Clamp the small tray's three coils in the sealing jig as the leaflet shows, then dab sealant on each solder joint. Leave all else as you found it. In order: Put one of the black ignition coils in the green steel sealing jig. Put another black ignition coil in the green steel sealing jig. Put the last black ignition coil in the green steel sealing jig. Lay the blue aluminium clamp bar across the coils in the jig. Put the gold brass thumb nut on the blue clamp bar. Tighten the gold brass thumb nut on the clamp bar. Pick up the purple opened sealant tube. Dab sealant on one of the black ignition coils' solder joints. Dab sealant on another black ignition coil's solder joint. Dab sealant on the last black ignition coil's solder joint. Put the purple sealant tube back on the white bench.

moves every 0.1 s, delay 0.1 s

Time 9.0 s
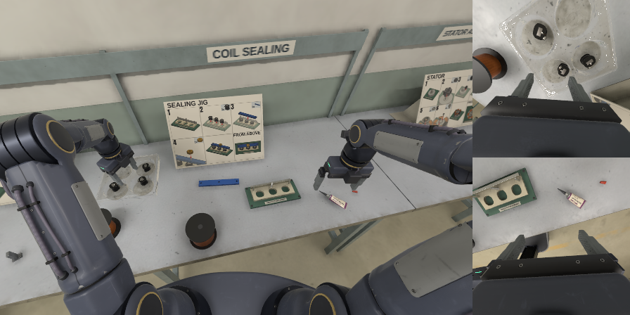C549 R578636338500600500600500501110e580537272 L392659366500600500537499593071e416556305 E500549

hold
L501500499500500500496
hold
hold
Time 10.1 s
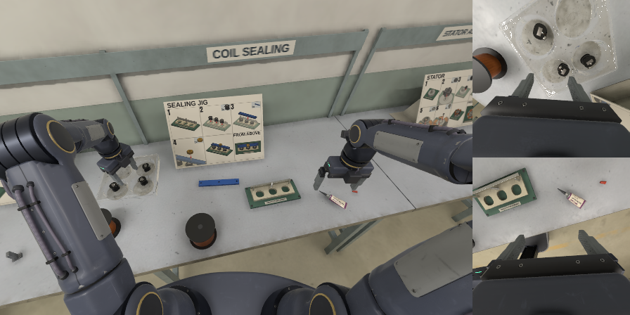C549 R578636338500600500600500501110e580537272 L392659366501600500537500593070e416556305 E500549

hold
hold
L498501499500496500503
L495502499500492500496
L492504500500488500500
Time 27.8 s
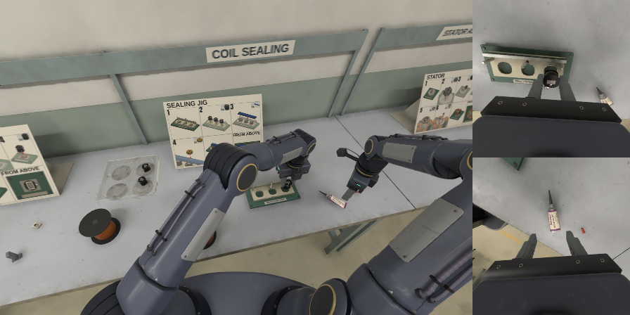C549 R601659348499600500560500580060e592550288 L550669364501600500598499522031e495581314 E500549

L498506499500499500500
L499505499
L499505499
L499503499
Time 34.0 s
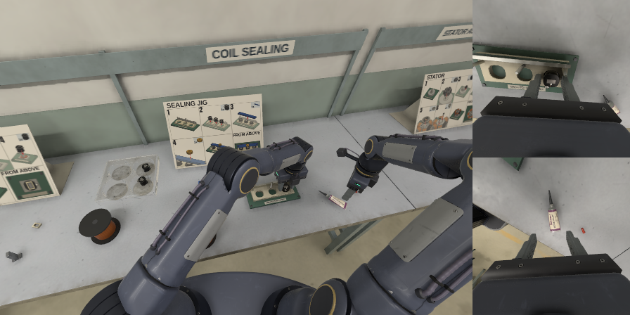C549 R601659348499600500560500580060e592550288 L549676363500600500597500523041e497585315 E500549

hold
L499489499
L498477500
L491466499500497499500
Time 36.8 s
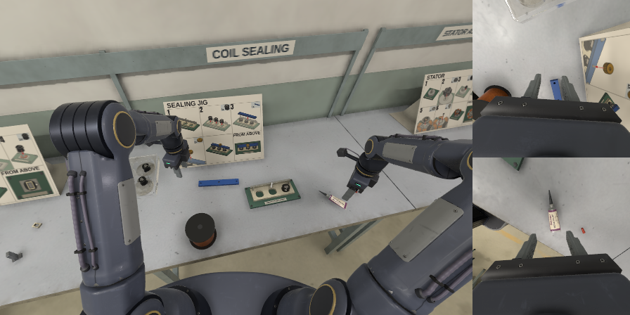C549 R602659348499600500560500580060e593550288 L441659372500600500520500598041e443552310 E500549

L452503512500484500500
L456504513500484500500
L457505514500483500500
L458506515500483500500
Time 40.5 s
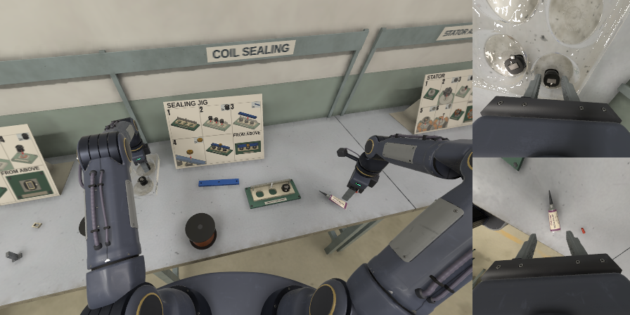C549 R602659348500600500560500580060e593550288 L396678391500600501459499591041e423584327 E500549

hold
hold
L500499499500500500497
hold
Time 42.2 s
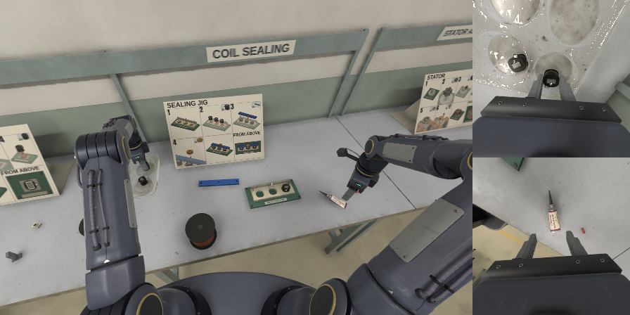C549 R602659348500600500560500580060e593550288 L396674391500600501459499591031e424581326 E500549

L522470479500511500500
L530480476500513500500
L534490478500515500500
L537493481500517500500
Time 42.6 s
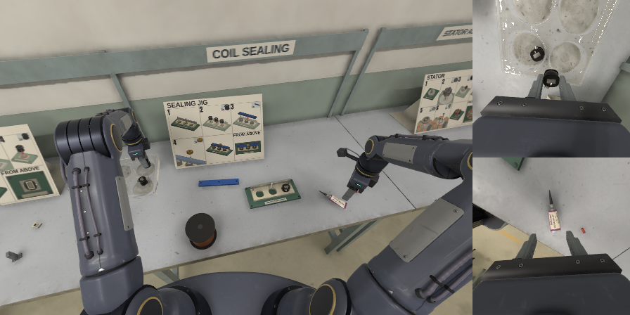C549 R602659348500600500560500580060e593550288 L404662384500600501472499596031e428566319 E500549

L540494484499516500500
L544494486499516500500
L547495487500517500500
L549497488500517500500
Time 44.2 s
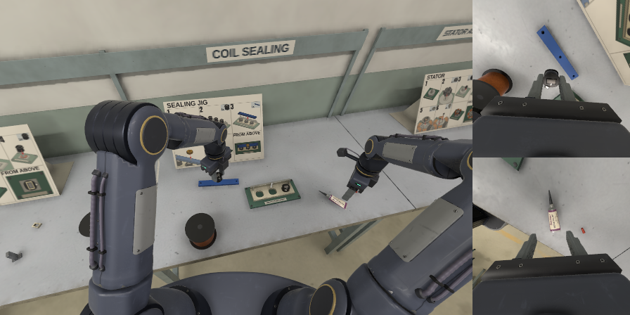C549 R602659348500600500560500580060e593550288 L481659364500600500563499578031e458550308 E500549

L548500489501516500500
L547501489501516500500
L547502490500517499500
L544503492500516499500
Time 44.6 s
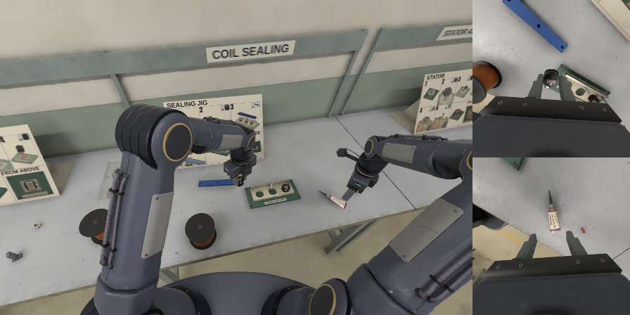C549 R602659348500600500560500580060e593550288 L504659359500600501581499558031e468553308 E500549

L543503494500516500500
L542503495500516500500
L540505499500515499500
L538509503500514499500
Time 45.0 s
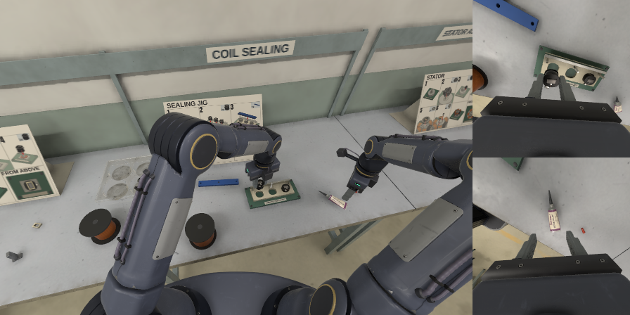C549 R602659348500600500560500580060e592550288 L523661357500600500593500537031e478559309 E500549

L529517505500510500500
L518524505501506500500
L508524504
L502518502500501499500
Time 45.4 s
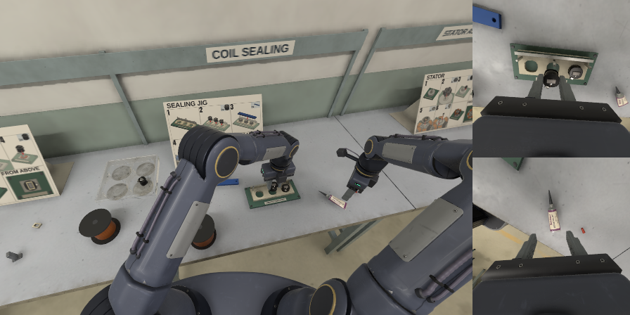C549 R601659348500600500560500580060e592550288 L536668359500600500597500522031e486569313 E500549

L499509501
hold
hold
hold
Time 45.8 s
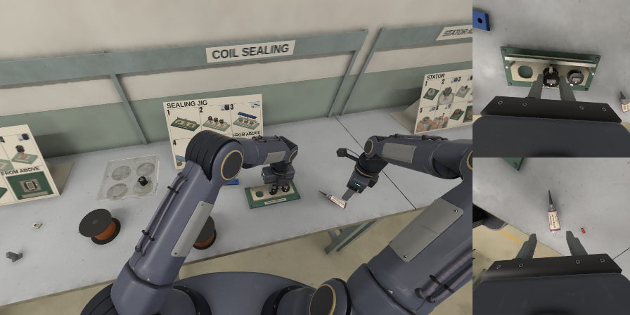C549 R602659348499600500560500580060e592550288 L536673360501600500598499521031e488572314 E500549

hold
hold
L498499499
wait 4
L498500499
hold
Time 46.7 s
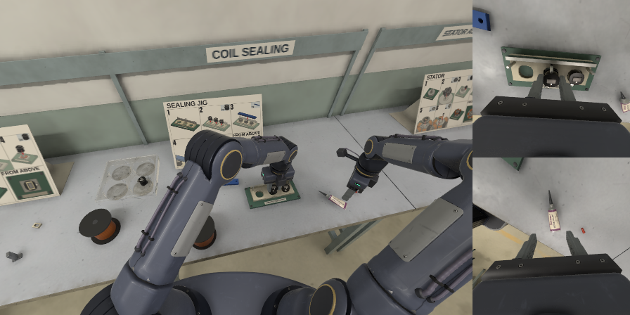C549 R602659348499600500560500580060e592550288 L536673360501600500598499521031e487572314 E500549

L498500499
L498500499
hold
L498500499
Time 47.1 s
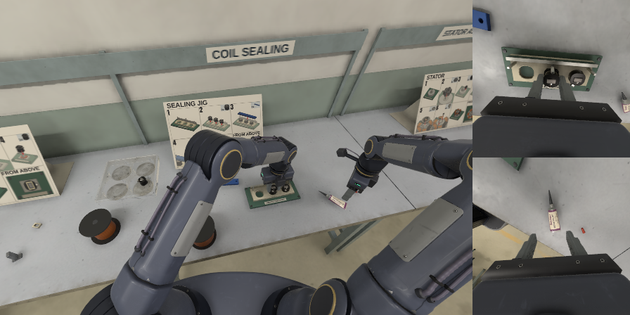C549 R602659348499600500560500580060e592550288 L536674360501600500598499521031e487572314 E500549

L499500499
L499500499
L499500499
L499500499
L499500499
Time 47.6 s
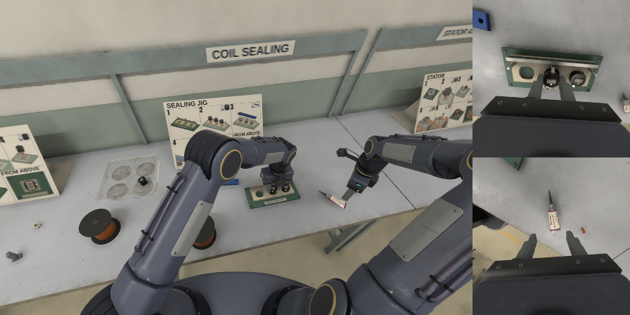C549 R602659348499600500560500580060e592550288 L536674360501600500598499521031e487572315 E500549

L499500499
L499501499
L499502499
hold
L499501499
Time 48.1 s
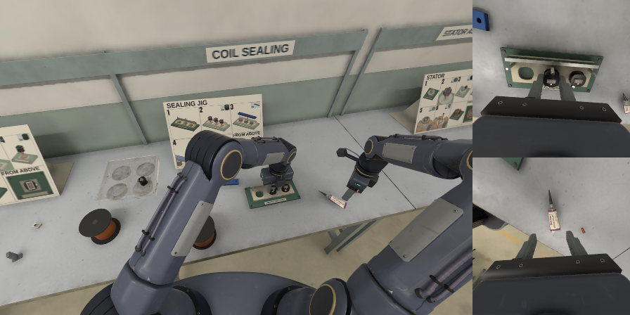C549 R601659348499600500560500580060e592550288 L536675360501600500598499521031e487573315 E500549

L499500499
L499500499
L499500498
L499501498
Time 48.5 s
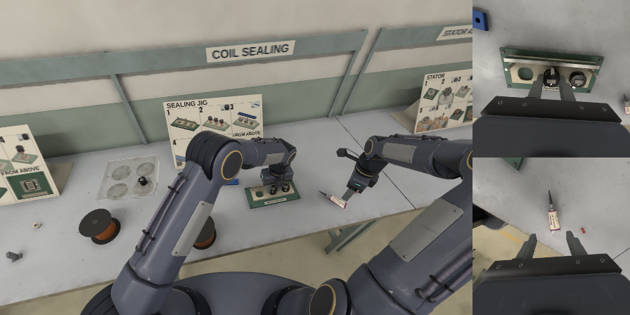C549 R601659348499600500560500580060e592550288 L536675360501600500598499521031e488573315 E500549

hold
L499501499
hold
L499501499
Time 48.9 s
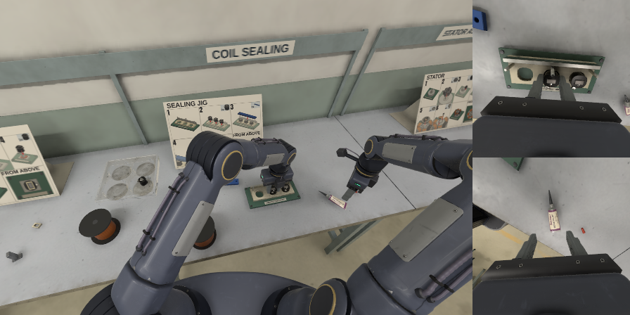C549 R601659348499600500560500580060e592550288 L536676360501600500598499521031e488573315 E500549

L499501499
L499501499
L499501499
hold
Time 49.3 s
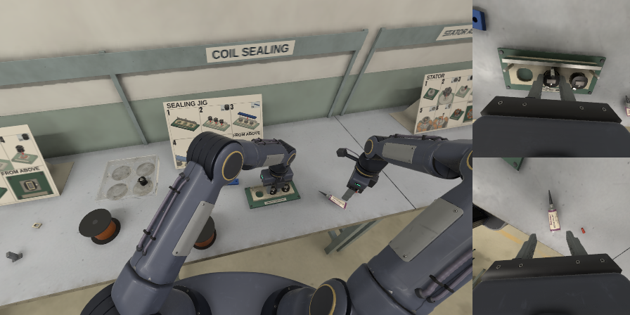C549 R601659348499600500560500580060e592550288 L536677360501600500598499521031e488574315 E500549

L499501499
L499502499
L499499499
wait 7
L499499499500500500509
hold
hold
hold
hold
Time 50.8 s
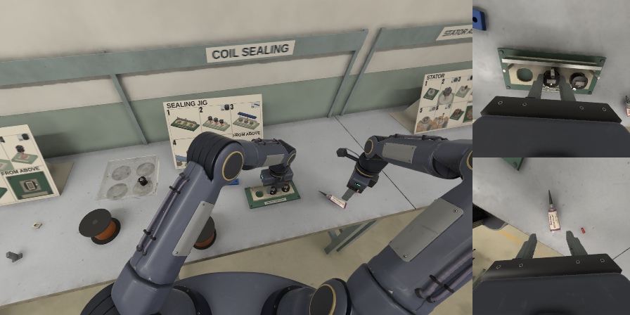C549 R601659348499600500560500580060e592550288 L536677360501600500598499521031e488574315 E500549

hold
hold
hold
L499488499
L498477499
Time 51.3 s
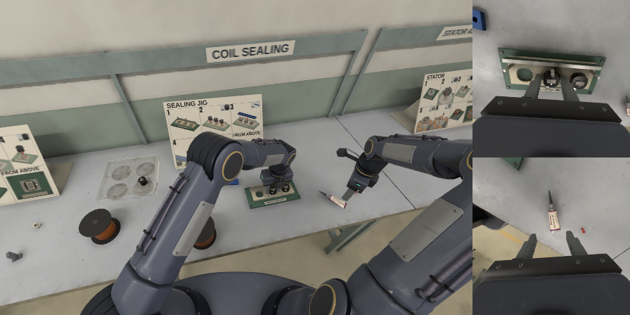C549 R602659348499600500560500580060e592550288 L536676360501600500598499521040e488574315 E500549

L491467498501503500500
L481465498500505500500
L472473499500507500500
L467488501500508500500
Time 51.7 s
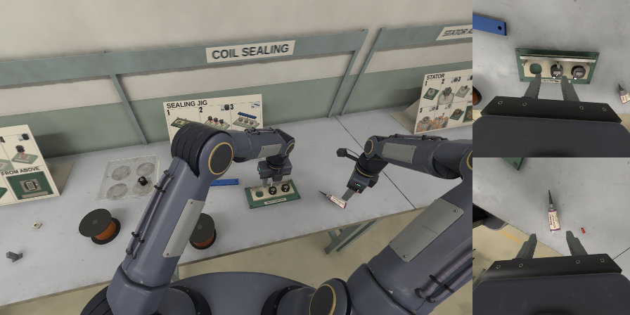C549 R601659348499600500560500580060e592550288 L530663360501600500599499517040e483566312 E500549

L463495502500508500500
L458496503500508500500
L452496504500509500500
L450496505500509500500
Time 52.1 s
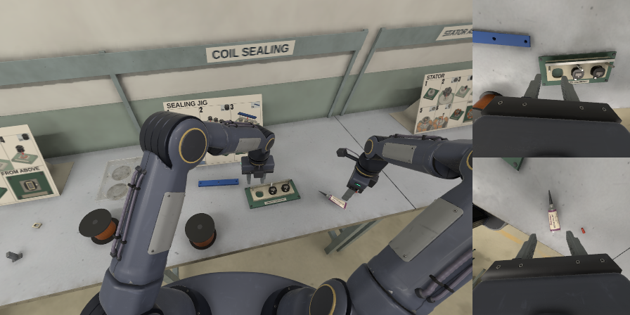C549 R601659348499600500560500580060e592550288 L514661361501600500600499504040e472559312 E500549

L447496507500508500500
L446497507500508501500
L445497506500508501500
L444497506500508500500
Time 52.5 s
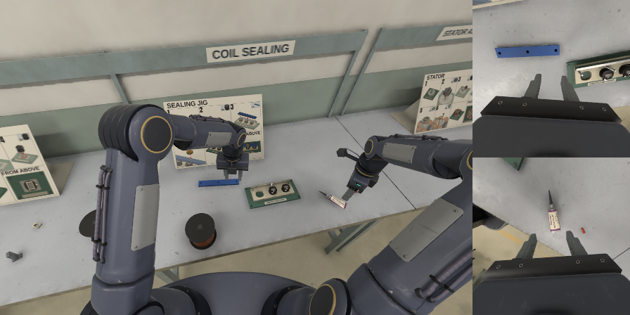C549 R602659348499600500560500580060e593550288 L492660364501600500600499492040e457555312 E500549

L445498505500508500500
L445499504500508500500
L447499503500509501500
L449499502500509501500
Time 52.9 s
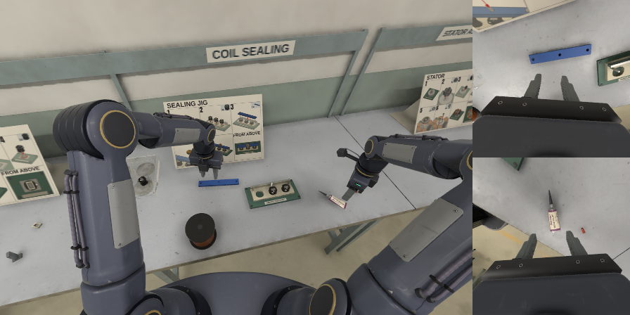C549 R602659348499600500560500580060e593550288 L470659366501600500598499480040e443553311 E500549

L449499502500510500500
L449500502500510500500
L450502502500510500500
L450504501500510500500
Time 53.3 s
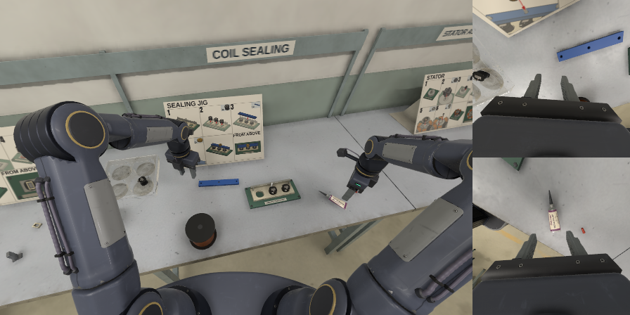C549 R602659348499600500560500580060e593550288 L448659368501600500594499466040e430552308 E500549

L450504501500510500500
L451504501500511501500
L452506502500511501500
L453507503500510500500
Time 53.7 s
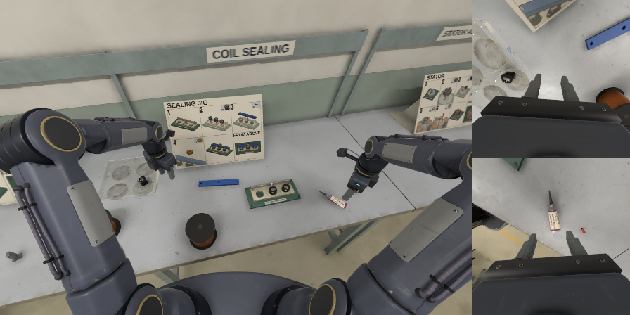C549 R602659348500600500560500580060e593550288 L427661368501600500587499451040e420555306 E500549

L454508503500510500500
L457509502500510500500
L463514501500508500500
L469518502501506500500
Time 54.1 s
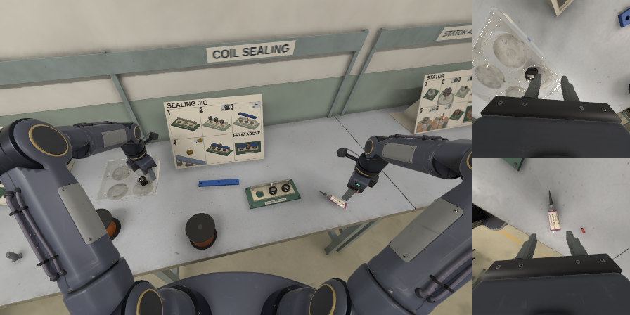C549 R602659348500600500560500580060e593550288 L411665370501600499580499440040e411560306 E500549

L478517503
L485513502500502501500
L492507501
hold
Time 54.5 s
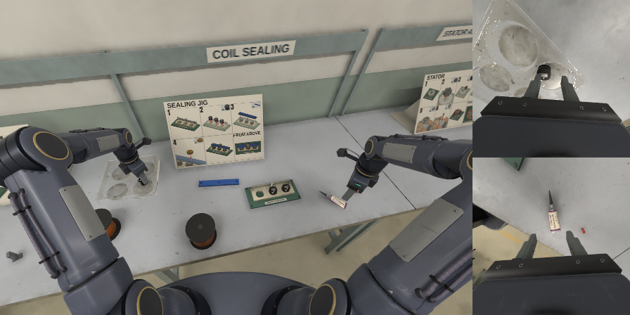C549 R602659348500600500560500580060e593550288 L401672371501600499576499435040e406566308 E500549

hold
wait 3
L501499499
hold
hold
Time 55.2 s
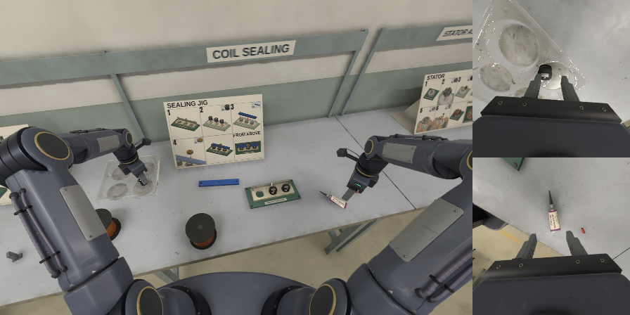C549 R602659348500600500560500580060e593550288 L400672371500600499576499435040e406567308 E500549

hold
L500501499
hold
L501502499
L501502499
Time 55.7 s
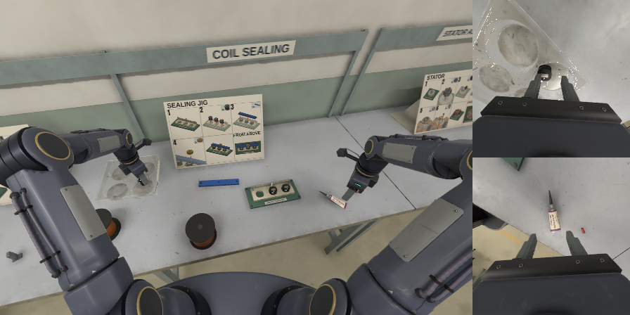C549 R602659348500600500560500580060e593550288 L400673371500600499576499435040e406567308 E500549

L500503499
L500502499
L500502499
L501501499
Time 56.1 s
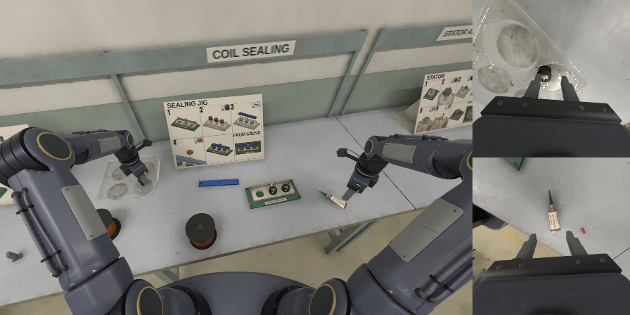C549 R602659348500600500560500580060e593550288 L400674371500600499576499435040e406567309 E500549

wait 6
L500500499
hold
hold
L500500499
hold
L500500499
hold
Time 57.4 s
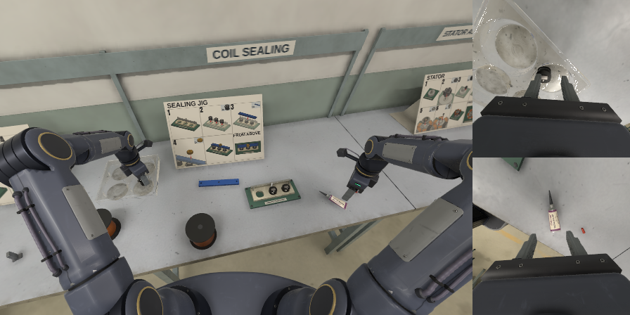C549 R602659348500600500560500580060e593550288 L400675371500600499576499435040e406568309 E500549

L500500499
hold
hold
L500500499
hold
L500500500
L500499499
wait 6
L500500499
L500500498
L500501497
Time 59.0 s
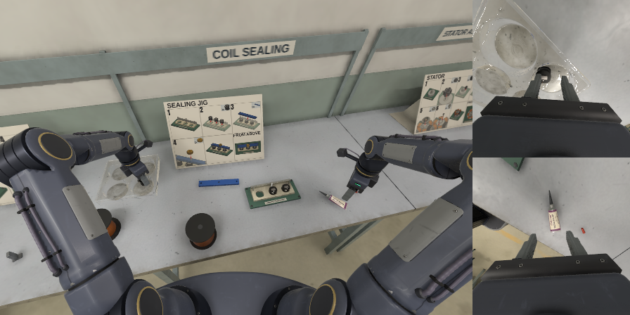C549 R602659348500600500560500580060e593550288 L400675371500600499576499435040e406568309 E500549

L500501497
L500500497
L500500497
L500500497
